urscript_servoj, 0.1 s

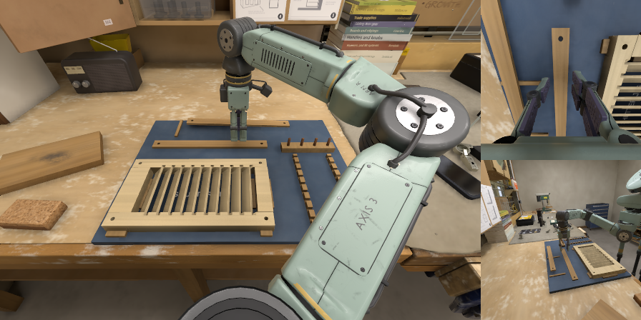R joints 49 113 -82 92 113 -96 -44, 739 5 73, 0 0 -100, -100 0 0, 40. Torso joints 600. Base. Head 0 44. Camera 238 0 433, 72 0 -69, 0 -100 0
servoj([0.8613, 1.9753, -1.4319, 1.6075, 1.9801, -1.6833, -0.7695])
rq_move(170)
set_torso([0.600])
set_base([0.000, 0.000, 0.0000])
set_head([0.0010, 0.7671])

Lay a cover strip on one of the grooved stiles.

servoj([0.8613, 1.9677, -1.4362, 1.6149, 1.9731, -1.6771, -0.7661])
set_base([0.000, 0.000, 0.0001])
set_head([0.0022, 0.7669])
